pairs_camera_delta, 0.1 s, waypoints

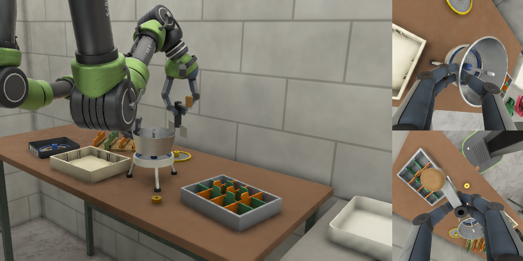R -46 -58 1009, -6 97 25, -99 -2 -17, 6, tips 0 -10 144, 12 13 145, -12 12 146. L -212 9 1266, 44 81 38, 88 -32 -35, 0, tips 0 7 144, 12 -6 145, -12 -6 146. Base. Camera 497, 3 -97 -25

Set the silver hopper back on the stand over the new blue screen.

R: position x=+0 y=-1 z=+0 rotation rx=-0.1 ry=-0.6 rz=-0.2 grip=-6 thumb thumb_x=+0 thumb_y=+29 thumb_z=-18 index index_x=+0 index_y=-26 index_z=-15 middle middle_x=+0 middle_y=-23 middle_z=-11 | L: position x=+0 y=+10 z=+3 rotation rx=-0.1 ry=+0.1 rz=-0.3 grip=+1 thumb thumb_x=+0 thumb_y=-30 thumb_z=-20 index index_x=+0 index_y=+23 index_z=-14 middle middle_x=+0 middle_y=+26 middle_z=-15 | base forward=-1 left=+0 turn_left=+0.0
